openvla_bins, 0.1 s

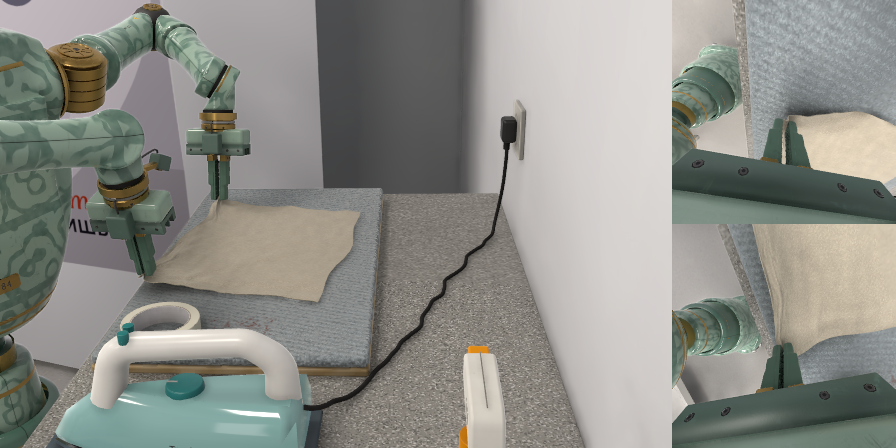R -285 62 1127, 8 84 54, 98 4 -20, 3. L -221 -58 1427, -1 99 16, 98 4 -19, 7. Camera 527, -4 -93 -37

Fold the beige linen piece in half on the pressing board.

125 126 129 128 130 129 12 128 127 128 128 130 129 11
